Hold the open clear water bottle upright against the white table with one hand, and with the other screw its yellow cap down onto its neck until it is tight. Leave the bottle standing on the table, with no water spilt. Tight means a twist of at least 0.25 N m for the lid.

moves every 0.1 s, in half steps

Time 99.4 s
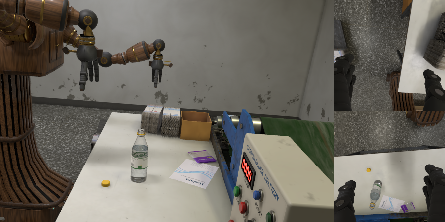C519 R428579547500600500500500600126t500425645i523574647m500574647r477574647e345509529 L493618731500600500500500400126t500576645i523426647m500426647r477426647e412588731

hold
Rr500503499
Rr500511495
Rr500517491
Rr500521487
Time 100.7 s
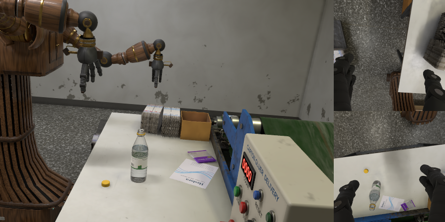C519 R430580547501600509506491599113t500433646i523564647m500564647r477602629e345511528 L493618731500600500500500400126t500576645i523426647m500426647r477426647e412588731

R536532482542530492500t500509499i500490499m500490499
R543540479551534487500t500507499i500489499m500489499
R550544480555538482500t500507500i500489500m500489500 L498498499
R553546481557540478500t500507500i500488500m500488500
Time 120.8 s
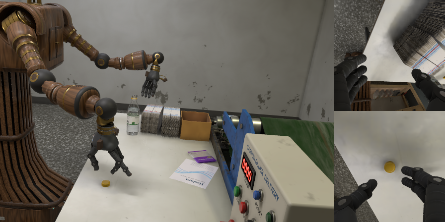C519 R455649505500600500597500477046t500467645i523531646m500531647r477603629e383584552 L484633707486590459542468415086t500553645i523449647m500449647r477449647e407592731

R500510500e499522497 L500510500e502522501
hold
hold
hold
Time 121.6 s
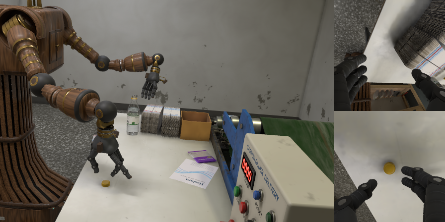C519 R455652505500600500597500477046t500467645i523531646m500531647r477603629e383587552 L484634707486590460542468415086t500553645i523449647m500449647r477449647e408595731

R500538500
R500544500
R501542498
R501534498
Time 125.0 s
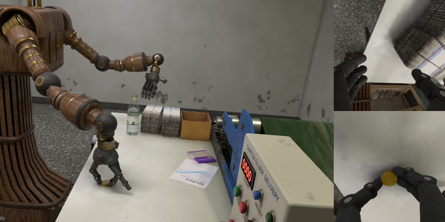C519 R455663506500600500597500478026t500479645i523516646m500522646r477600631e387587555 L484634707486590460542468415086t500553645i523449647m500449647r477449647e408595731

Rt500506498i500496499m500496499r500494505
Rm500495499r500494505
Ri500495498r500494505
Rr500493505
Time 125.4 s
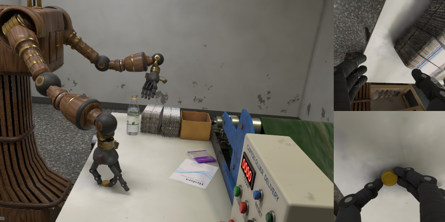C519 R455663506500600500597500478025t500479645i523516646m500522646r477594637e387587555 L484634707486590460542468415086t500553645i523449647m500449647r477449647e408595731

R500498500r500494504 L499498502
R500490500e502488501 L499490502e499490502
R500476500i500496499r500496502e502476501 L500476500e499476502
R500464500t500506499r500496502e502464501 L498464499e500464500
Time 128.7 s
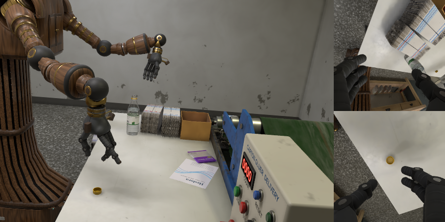C519 R449628493500600500593500463045t500468645i523531647m500531647r477602629e384559548 L485604707486590460542468415086t500553645i523449647m500449647r477449647e410571731

R500504500 L500504500
R500516500e502516501 L500516500e500518500
R500532500e500534500 L499532502e500536500
R500546500e500542500 L499544502e500544500
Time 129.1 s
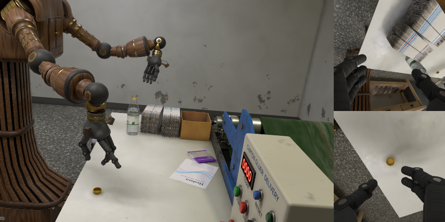C519 R449634493500600500593500463045t500468645i523531647m500531647r477602629e385563548 L485610708486590460542468415086t500553645i523449647m500449647r477449647e410575731

R500552500e506538502 L500552500e498544499
R500548500e506538502 L498548499e498542499
R500538500e502538501 L498540499e500540500
R500534500e498540499 L500534500e500538500
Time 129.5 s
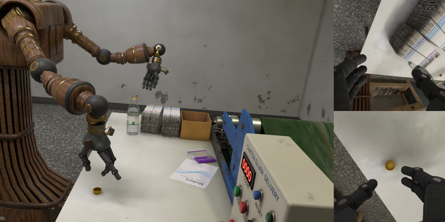C519 R450644493500600500593500463045t500468645i523531647m500531647r477602629e386572549 L485620707486590459542468415086t500553645i523449647m500449647r477449647e410584731

R498536499e498540499 L500536500e500540500
R498540499e498540499 L500538500e500540500
R500538500e500540500 L500538500e500540500
R499538502e500540500 L500538500e500540500
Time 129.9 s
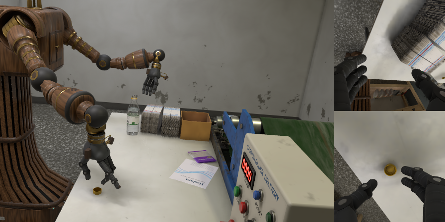C519 R449653493500600500593500463045t500468645i523531647m500531647r477602629e386581549 L485629707486590460542468415086t500553645i523449647m500449647r477449647e410593731

R500536500e498540499 L499536502e500540500
R498528499e495542496 L497528501e502538501
R500514500e495528496 L498514499e502524501
R500502500
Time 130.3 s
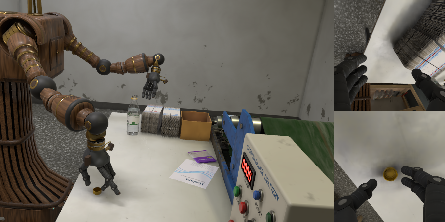C519 R450658492500600500593500463045t500468645i523531647m500531647r477602629e385589548 L485634707486590459542468415086t500553645i523449647m500449647r477449647e410601731

L500498500
hold
hold
R503514499
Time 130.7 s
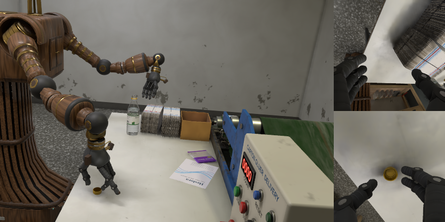C519 R449658492500600500593500463045t500468645i523531647m500531647r477602629e385588548 L485634707486590459542468415086t500553645i523449647m500449647r477449647e410600731

R503524497
R503524499
R500518500
R500510500
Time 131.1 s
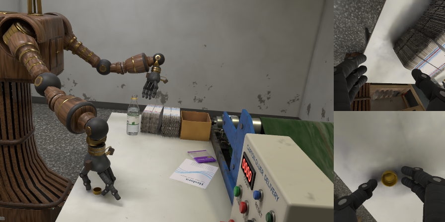C519 R450663492500600500593500463045t500468645i523531647m500531647r477602629e389586550 L485634707486590459542468415086t500553645i523449647m500449647r477449647e410600731

hold
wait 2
Rt500505500i500495500m500495500
hold
Rt500505500i500495500m500495500
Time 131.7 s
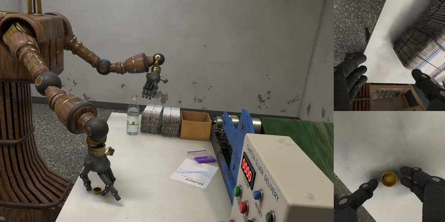C519 R450663492500600500593500463040t500470645i523528647m500528647r477602629e390585550 L485634707486590460542468415086t500553645i523449647m500449647r477449647e410600731

Rt500505500i500495500m500495500
Rt500505500i500495500m500495500
Rt500505500i500495500m500495500
Rt500505500i500495500m500495500
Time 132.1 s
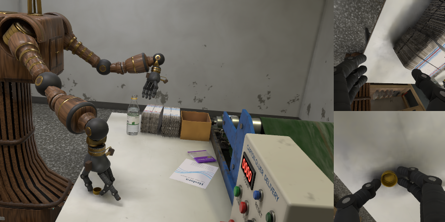C519 R450663492500600500593500463029t500475645i523522647m500522647r477602629e389585550 L485634707486590460542468415086t500553645i523449647m500449647r477449647e410600731

Rt500505500i500495500m500495500
Rt500499500i500495500m500499500
Rt500499500i500495500
Ri500495500
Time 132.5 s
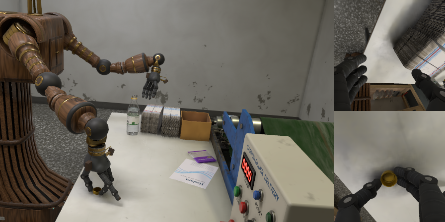C519 R450663492500600500593500463028t500476645i523517647m500521647r477602629e389585550 L485634707486590459542468415086t500553645i523449647m500449647r477449647e410600731

Ri500495500
Ri500495500
Rt500502499i500499499m500498499
Rt500506499i500498499m500496499r500498502
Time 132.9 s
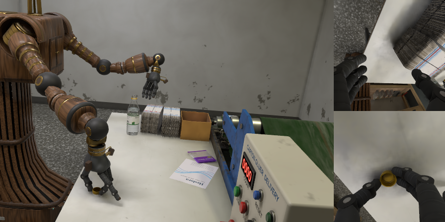C519 R450663492500600500593500463028t500475645i523514647m500521647r477602629e389585550 L485634707486590459542468415086t500553645i523449647m500449647r477449647e410600731

Rt500509497i500496498m500493498r500494505
Ri500495498
Rt500506498m500495498r500494505
Rm500495499r500494505
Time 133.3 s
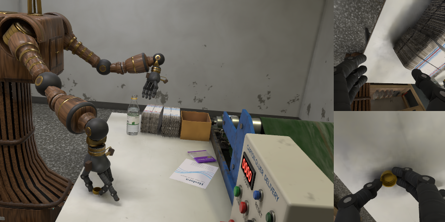C519 R450663492500600500593500463025t500478645i523514646m500520646r477597634e389585550 L485634707486590460542468415086t500553645i523449647m500449647r477449647e410600731

Rr500493505
Rr500493505
R500496500r500494504 L500496500
R500488500r500494504e502486501 L500488500e500490500
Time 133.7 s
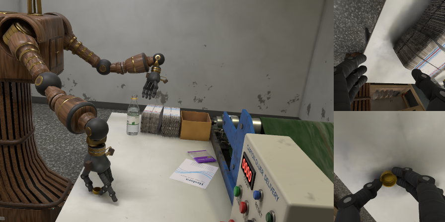C519 R450663492500600500593500463025t500477645i523514646m500520647r477589639e389585550 L485634707486590460542468415086t500553645i523449647m500449647r477449647e410600731

R498478499e502474501 L500478500e500478500
R497466501e500464500 L497466501e500466500
R497456501e498460499 L497456501e500460500
R499448502e493462497 L499448502e502456501
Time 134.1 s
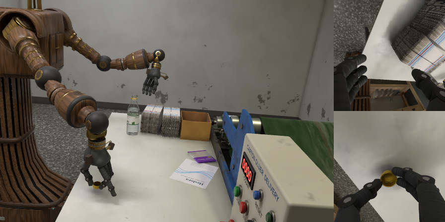C519 R450655492500600500593500463025t500477645i523514646m500520647r477585642e389578550 L485626707486590460542468415086t500553645i523449647m500449647r477449647e410593731

R499448502e493464497 L500448500e502456501
R498450499e494460498 L500450500e502456501
R498456499e498458499 L500456500e500458500
R500458500e500456500 L500458500e500458500
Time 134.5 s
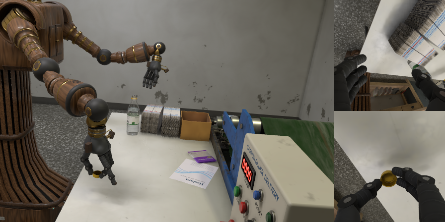C519 R450645492500600500593500463025t500477645i523514646m500520647r477585642e388570549 L485616707486590459542468415086t500553645i523449647m500449647r477449647e410583731

R499458502e502458501 L498458499e500458500
R499456502e500456500 L498456499e500458500
R498454499e500456500 L500454500e500456500
R500456500e500456500 L500456500e500458500
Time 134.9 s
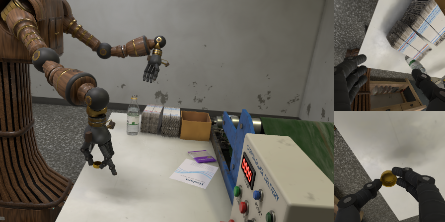C519 R450635492500600500593500463025t500477645i523514646m500520647r477585642e388560550 L485606707486590459542468415086t500553645i523449647m500449647r477449647e410574731

R500458500e500458500 L500458500e500458500
R499458502e500458500 L499458502e500460500
R498458499e500456500 L499458502e500458500
R498458499t500505499m500494498e500456500 L498458499e500458500
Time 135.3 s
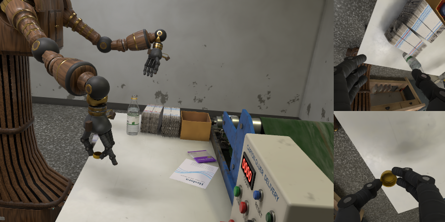C519 R450626492500600500593500463025t500477645i523514646m500520647r477585642e388551550 L485597708486590460542468415086t500553645i523449647m500449647r477449647e410565731

R500456500e500456500 L498456499e500458500
R499460502e502456501 L500460500e500458500
R499468502e509448504 L500468500e497460501
R500480500e510462502 L500480500e498474499
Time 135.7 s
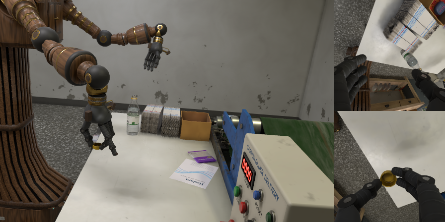C519 R450617492500600500593500463025t500477645i523513646m500520646r477585642e389540550 L485588707486590459542468415086t500553645i523449647m500449647r477449647e410555731

Re504486500
R500498500
hold
hold
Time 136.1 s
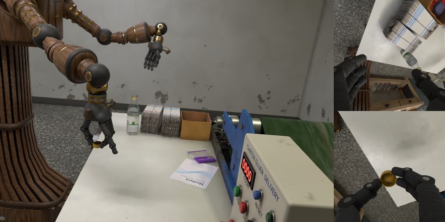C519 R450617492500600500593500463025t500477645i523513646m500520646r477585642e389539550 L486588707486590460542468415086t500553645i523449647m500449647r477449647e410554731

hold
hold
Lt500504501i500492500m500496500r500492500
Lt500508502i500479498m500489501r500479498
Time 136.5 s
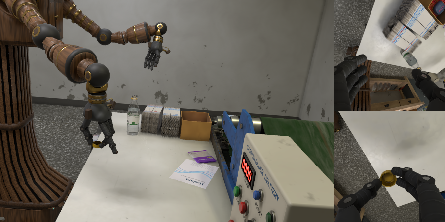C519 R450616492500600500593500463025t500477645i523513646m500520646r477585642e389539550 L485587707486590459542468415087t500553645i523448647m500448647r477448647e410554731

Lt500516502i500458489m500482501r500458489
Lt500520500i500459485m500481500r500459485
Lt500515499i500474488r500474488
Li500487491r500487491
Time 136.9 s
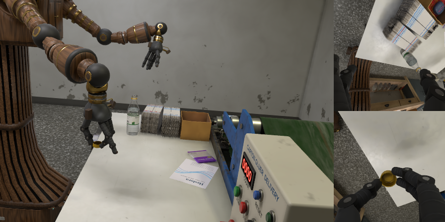C519 R450617492500600500593500463025t500477645i523513646m500520646r477585642e389539550 L486587707486590460542468415126t500572646i523404635m500427647r477404635e410554731

Lt500504498i500493494m500499499r500493494
Lt500502499
R501498503502502501500t500506498i500497499 Lt500497499m500504499
R507498520504506500500 L499500497497498501500t500488500m500512500
